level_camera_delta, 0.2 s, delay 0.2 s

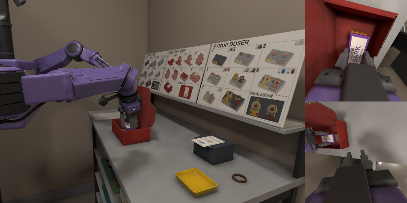R -79 214 702, 4 87 48, 48 41 -78, 28. L -125 297 940, 0 100 0, -90 0 -43, 48. Base. Camera 1225, 0 18 98, 100 -2 0

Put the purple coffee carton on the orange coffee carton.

R500500501 L501527501500500499490 B500500500
